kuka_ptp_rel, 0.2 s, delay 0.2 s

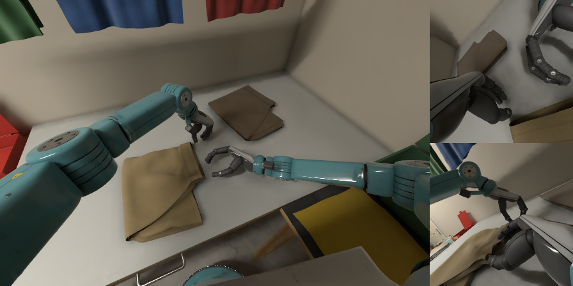R joints 47 50 -83 95 24 18 104, 442 -72 882, -15 95 -28, 98 17 6, 41, tips 15 19 124, 21 75 125, 4 75 125. L joints 78 -7 -80 37 77 -59 -25, 584 -51 871, -4 22 -97, -42 88 22, 20, tips 15 -29 124, 21 -64 125, 4 -64 125. Torso joints 319. Base. Head -12 50. Camera 139 -16 1370, 63 -13 -77, -21 -98 0

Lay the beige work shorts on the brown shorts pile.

R: PTP_REL {A1 0.03, A2 0.02, A3 -0.05, A4 -0.06, A5 -0.01, A6 0.09, A7 0.04}
R: GRIP(40.6)
L: PTP_REL {A1 0.01, A2 -0.06, A3 -0.02, A4 0.02, A5 -0.04, A6 -0.01, A7 0.10}
L: GRIP(20.4)
